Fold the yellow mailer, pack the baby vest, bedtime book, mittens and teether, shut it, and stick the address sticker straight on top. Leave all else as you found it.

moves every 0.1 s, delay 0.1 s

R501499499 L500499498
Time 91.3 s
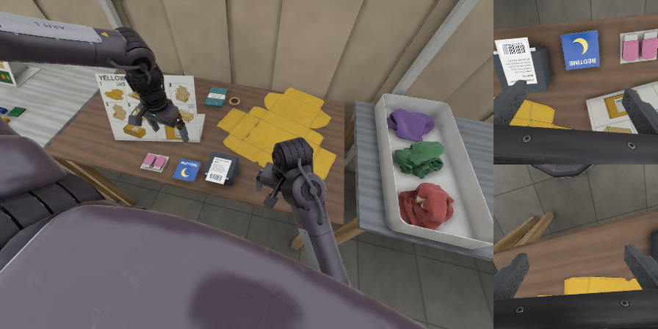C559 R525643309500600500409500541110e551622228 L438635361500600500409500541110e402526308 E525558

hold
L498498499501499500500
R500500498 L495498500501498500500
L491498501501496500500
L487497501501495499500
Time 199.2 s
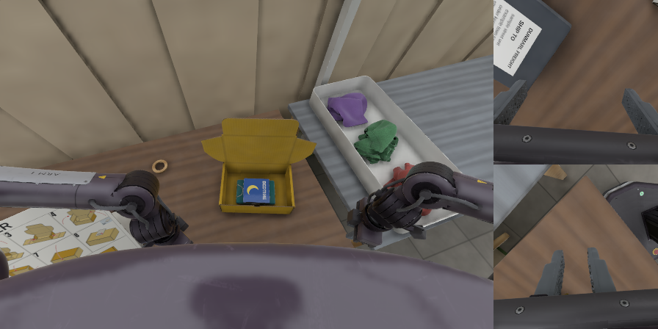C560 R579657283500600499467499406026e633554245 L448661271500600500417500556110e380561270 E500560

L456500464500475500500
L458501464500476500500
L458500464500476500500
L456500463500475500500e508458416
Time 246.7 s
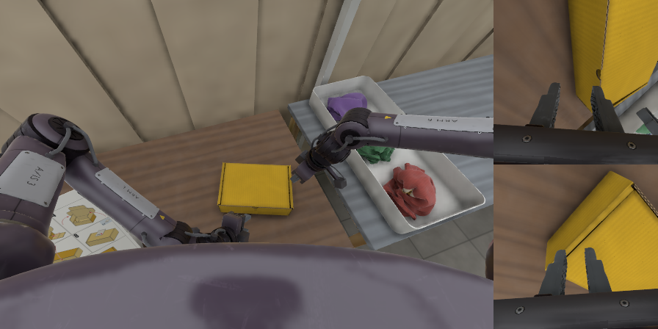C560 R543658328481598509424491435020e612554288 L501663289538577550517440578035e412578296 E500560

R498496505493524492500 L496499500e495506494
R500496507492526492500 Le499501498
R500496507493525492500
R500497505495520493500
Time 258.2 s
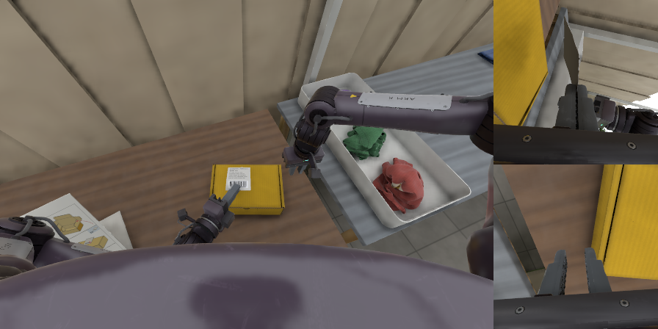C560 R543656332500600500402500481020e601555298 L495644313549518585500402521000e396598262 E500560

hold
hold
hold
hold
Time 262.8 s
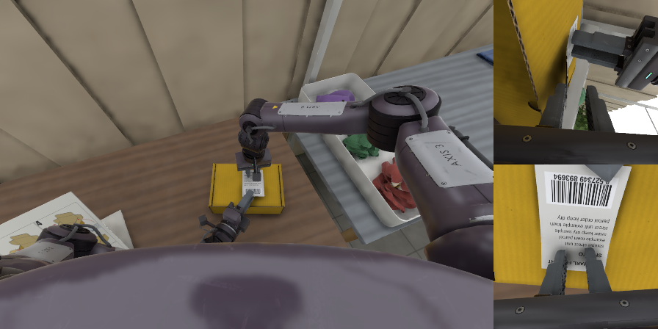C560 R507668336500600501402500482020e568566310 L504661311549518585500402521023e409609260 E500560

R500489484e507493500 L481487465e480494479
R500490475 L478480460e474490469
R501500477 L479473462e472486467
R501510484 L483468468e473484469
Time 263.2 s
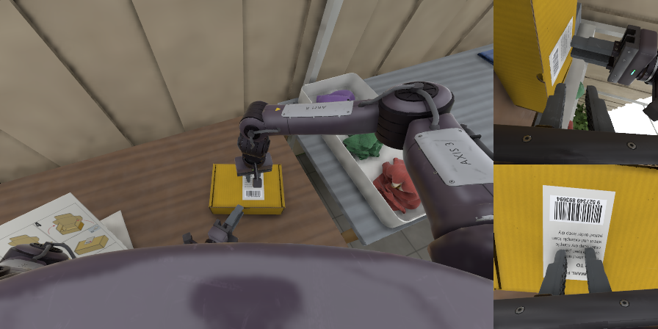C560 R507666328500600500402500482020e571565309 L495653295549518585500402521023e398605248 E500560

R501514493 L488471478e479485475
R501512499 L492478486e486488486
R501509500 L496488493
R501507500
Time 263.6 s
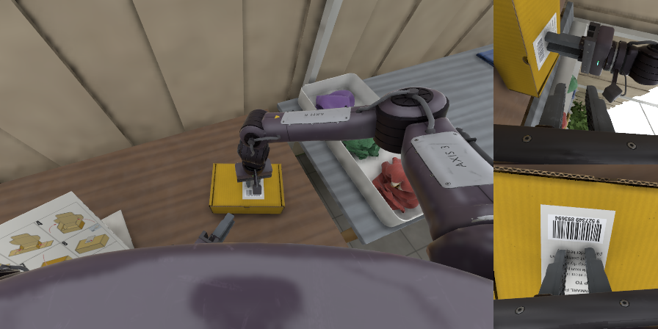C560 R507669327500600501402500482020e571566310 L491643289549518585500402521023e392600242 E500560

R501500499
R501493495
R501489485
R501491476
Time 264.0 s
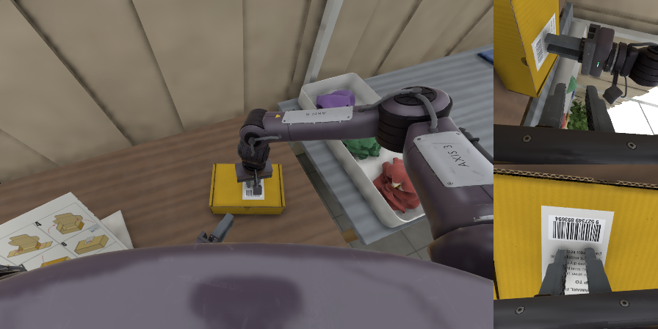C560 R507666323500600500402500482020e573565308 L491643288549518585500402521023e392600240 E500560

R501500477
R501510484 L501499498
R501514493
R500513499
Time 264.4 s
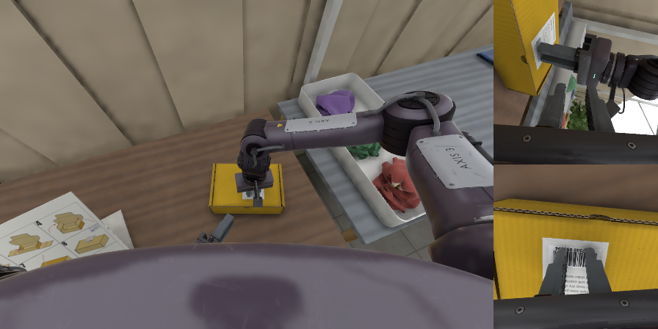C560 R507669317500600500402500482020e573568308 L491643289549518585500402521023e392600241 E500560

R501509500
R501507500
R501498500e500496501
R501489500
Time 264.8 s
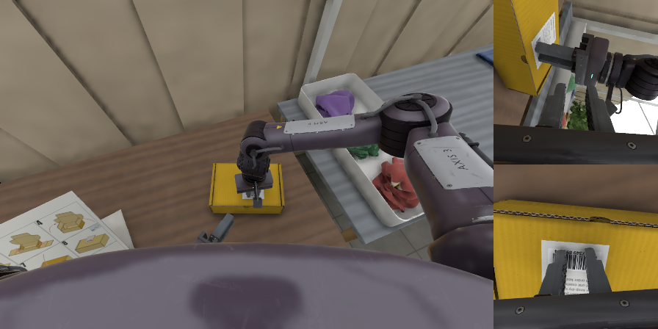C560 R507669317500600500402500482020e573568309 L491643289549518585500402521023e392600241 E500560

R500488499
R501493498
hold
hold
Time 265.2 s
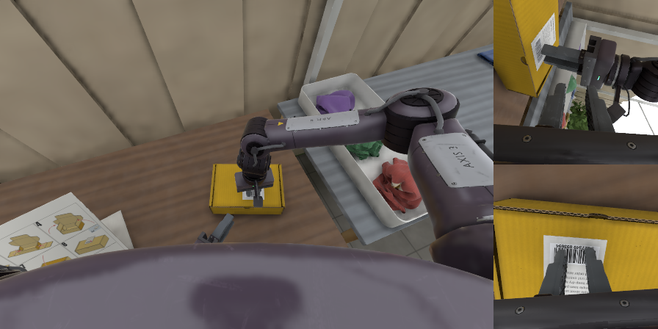C560 R507666316500600500402500482020e574566309 L491643288549518585500402521023e392600241 E500560

hold
hold
R501500500 L501500499
L502500498
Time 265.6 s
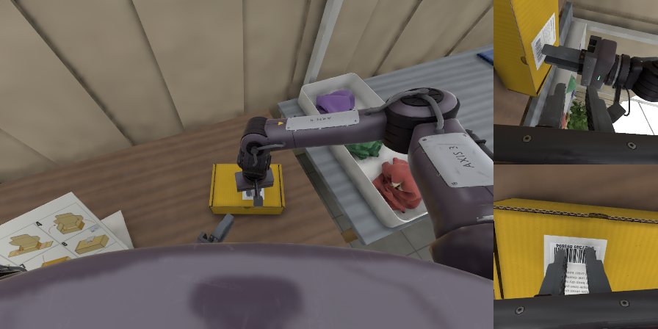C560 R507666317500600500402500482020e574566308 L491643288549518585500402521023e392600240 E500560

R501500499
hold
hold
R505488499500500500540 L500500499500500500540
R513476499500500500540 L501500499500500500540
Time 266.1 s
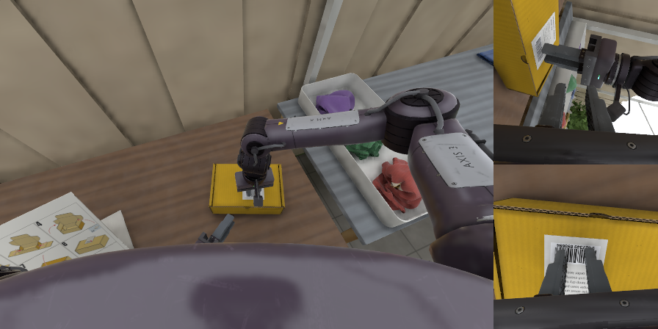C560 R508665316500600500402500482020e575565308 L491644288549518585500402521023e392600240 E500560

R528471496500500500540 L501499499500500500540
R542469494500500500540e543479489 L501499499500500500540
R551472493500500500540e548478483 L502500499500500500537
R553476492500500500540e550482476
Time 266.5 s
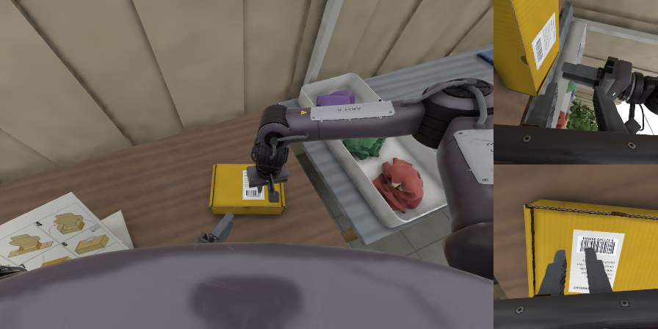C560 R522652315500600500402500482035e593556304 L491643288549518585499402521055e392600240 E500560

R553477491500500500527e547482471
R551477492e542475470
R542482493e532477472
R529487495e522489478
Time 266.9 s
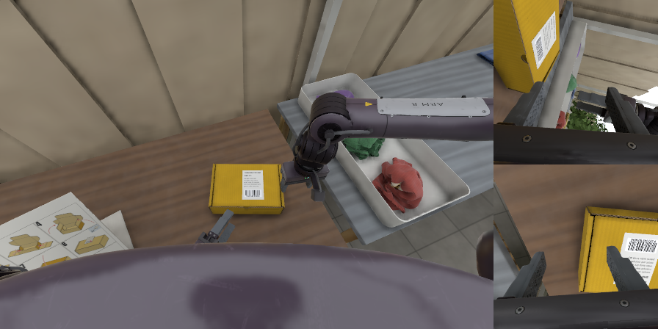C560 R544642312499600501402500482069e611547290 L491644288549518585499402521070e392600241 E500560

R515493497
hold
hold
L499499499
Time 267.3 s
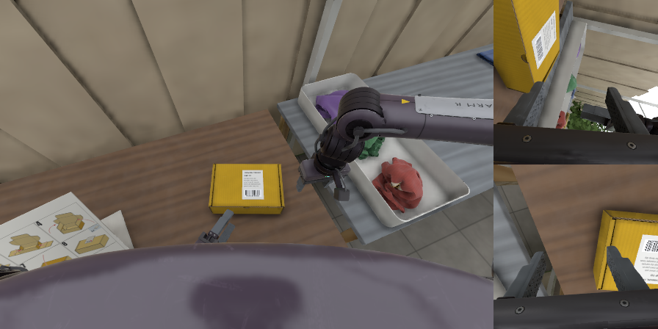C560 R550640312500600500402500482069e614546287 L491644289549518585499402521070e392600241 E500560

hold
hold
hold
L499499498
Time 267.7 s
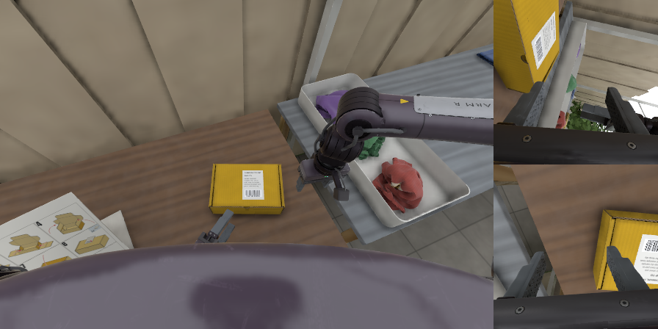C560 R550640312500600500402500482069e614546287 L491644288549518585499402521070e392600241 E500560

hold
hold
hold
R500499498
hold
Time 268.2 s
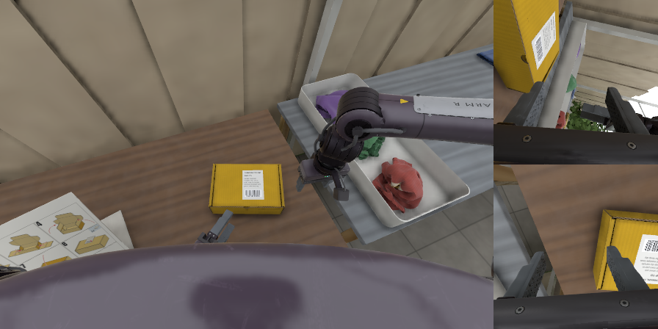C560 R550640311500600500402500482069e615546287 L491643288549518585499402521070e392600240 E500560

hold
hold
L500500499
hold
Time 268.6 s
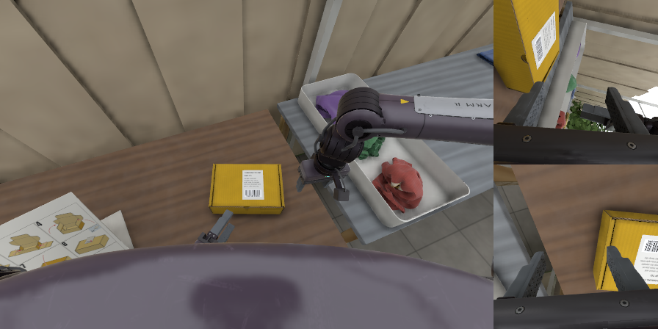C560 R550640311500600500402500482069e615546287 L491644288549518585499402521070e392600240 E500560

hold
hold
hold
hold
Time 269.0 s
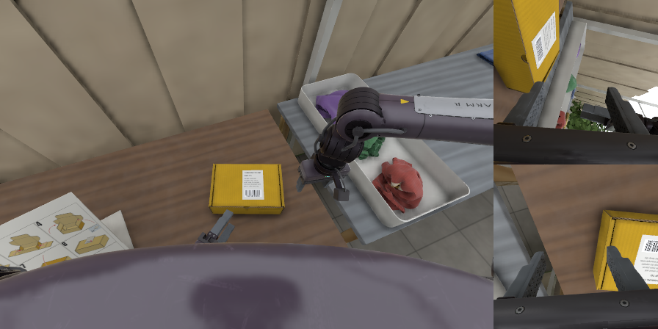C560 R550640311500600500402500482069e615546287 L491644288549518585499402521070e392600240 E500560

done
